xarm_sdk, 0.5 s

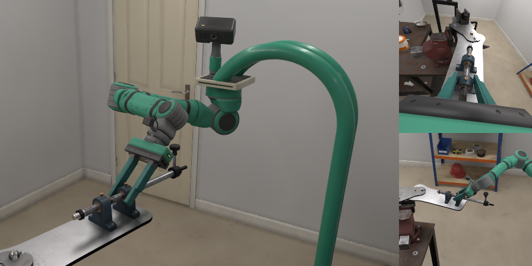R 35 732 1203, 12 74 -67, 99 -17 0, 48. Camera -532 1476 1694, 40 -86 -31, -90 -44 5
arm.set_servo_cartesian([34.6, 731.8, 1202.9, -179.6, -48.3, 80.0])
arm.set_gripper_position(320)

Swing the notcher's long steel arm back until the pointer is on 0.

arm.set_servo_cartesian([128.7, 728.7, 1202.0, -179.8, -48.1, 95.3])
arm.set_gripper_position(249)
